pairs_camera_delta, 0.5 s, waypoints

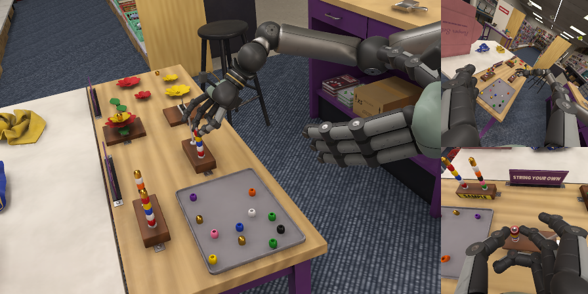R -57 -50 1127, -60 79 11, -46 -45 76, 13, tips 0 -16 145, 23 49 147, 0 15 148, -23 -22 98. L 162 -57 495, -61 -22 76, 61 -75 28, 126, tips 0 76 145, 23 -74 147, 0 -74 147, -23 -74 147. Base. Camera 668, -12 -84 -53

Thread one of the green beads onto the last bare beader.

R: position x=+0 y=+0 z=+0 rotation rx=+0.0 ry=-0.4 rz=-0.1 grip=+15 thumb thumb_x=+0 thumb_y=-9 thumb_z=+0 index index_x=+0 index_y=+0 index_z=+0 middle middle_x=+0 middle_y=+7 middle_z=-2 ring ring_x=+0 ring_y=+0 ring_z=+0 | L: position x=+0 y=+0 z=+0 | base forward=+0 left=+0 turn_left=+0.0
